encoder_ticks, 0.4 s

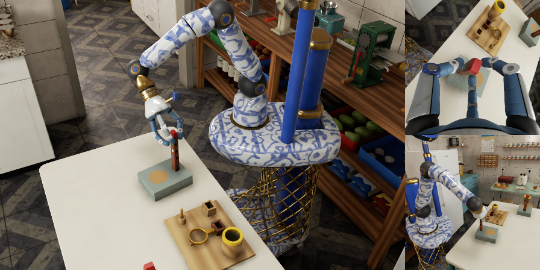R joints -24 21 -5 102 46 78 -31, 378 299 176, -40 58 -71, 84 54 -4, 37, tips 0 -27 147, 23 13 146, -23 13 146. Torso joints 516. Base. Camera 355 1331 995, -6 -79 -62, -100 8 0
1771,2284,1990,3206,2568,2931,1695,37,0,-27,147,23,13,146,-23,13,146,516,0,0,2048

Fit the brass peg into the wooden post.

1758,2253,1985,3159,2527,2960,1766,29,0,-23,147,20,11,146,-20,12,146,516,0,0,2048
